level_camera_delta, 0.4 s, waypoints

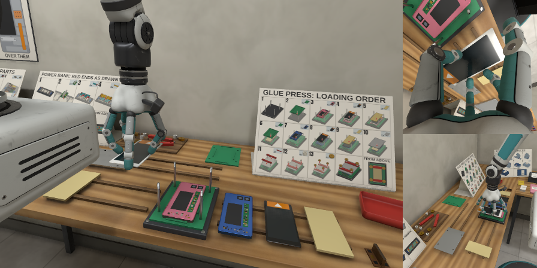R -146 212 514, -1 100 1, -97 -1 22, 60, tips 0 -37 147, 89 -29 146, 22 32 147, -22 32 147, -89 -29 145. Base. Camera 361, 1 32 95, 100 -4 0

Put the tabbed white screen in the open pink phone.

R595509478499500499485t500509497i500500500m496493498r504494498l500500500 B500500500
